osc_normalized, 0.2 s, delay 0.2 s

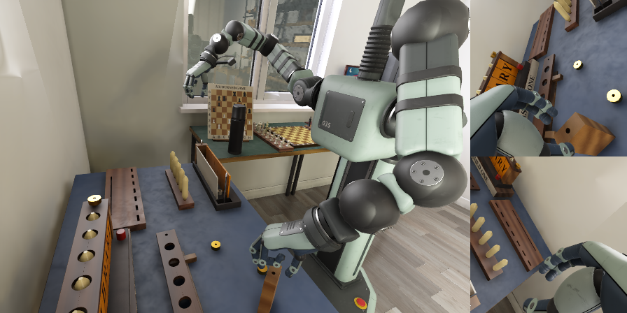R 473 -348 299, 0 0 -100, 96 27 0, 33, tips 13 16 105, 20 62 106, 6 62 105, -8 33 56. L 502 271 118, 0 0 -100, -66 75 0, 35, tips 13 -15 104, 20 -63 105, 5 -63 105, -8 -34 56. Base. Camera 729 503 463, -42 -81 -41, -90 42 10

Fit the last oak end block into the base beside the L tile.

[0.000, 0.000, 0.000, 0.000, 0.000, 0.000, 0.18, 0.000, 0.000, 0.000, 0.000, 0.000, 0.000, 0.000, 0.000, 0.000, 0.000, 0.000, 0.000, 0.002, -0.002, -0.079, 0.000, -0.006, -0.007, 0.13, 0.000, 0.000, 0.000, 0.000, 0.000, 0.000, 0.000, 0.000, 0.000, 0.000, 0.000, 0.000, 0.000, 0.000, 0.000]
